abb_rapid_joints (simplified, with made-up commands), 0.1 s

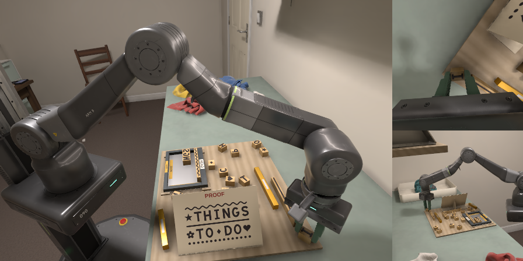R joints -11 69 42 0 69 123, 764 65 36, 0 0 -100, -93 38 0, 27. Torso joints 432. Base. Camera 681 -294 519, -38 76 -53, 92 39 -9
MoveAbsJ [-10.6,68.7,42.0,-0.1,69.1,122.9], v10, fine, tool0;
g_MoveTo 27.4;
Set_torso [431.6];
Set_base [0.0,0.0,0.0];

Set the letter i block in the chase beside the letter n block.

MoveAbsJ [-10.6,66.9,42.4,-0.1,70.5,122.6], v80, fine, tool0;
g_MoveTo 24.6;
